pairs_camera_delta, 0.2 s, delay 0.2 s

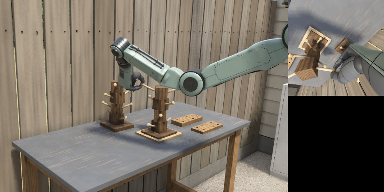R -17 -61 1506, 57 14 81, -50 84 21, 2, tips 20 42 149, 21 72 150, 8 54 78, -13 51 70. Camera 569, 4 -97 -24

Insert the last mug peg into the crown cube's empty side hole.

position x=+7 y=+4 z=+1 rotation rx=+0.1 ry=+0.1 rz=+0.1 grip=-2 thumb thumb_x=+1 thumb_y=+5 thumb_z=-1 index index_x=+1 index_y=-6 index_z=-2 middle middle_x=+0 middle_y=+0 middle_z=+0 ring ring_x=+0 ring_y=+0 ring_z=+0
